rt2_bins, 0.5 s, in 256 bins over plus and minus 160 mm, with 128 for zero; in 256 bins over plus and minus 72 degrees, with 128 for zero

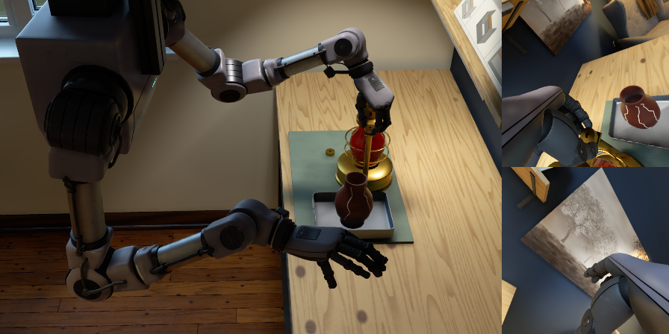R 505 -220 301, 65 -25 -72, 72 -12 69, 96, tips 15 -12 123, 26 105 124, 5 106 125, -16 106 122, -40 102 103. L 552 360 231, -1 1 -100, -73 68 1, 20, tips 16 -30 124, 22 -65 125, 5 -64 124, -11 -40 61, -27 -37 55. Base. Camera 430 -1086 1230, -10 78 -62, 99 11 -2

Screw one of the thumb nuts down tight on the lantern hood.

0 128 128 128 128 128 128 0 128 128 128 128 128 128 128 128 128 128 128 128 128 128 128 128 128 128 128 128 166 192 128 137 130 129 121 129 128 123 129 128 128 129 128 128 128 128 128 128
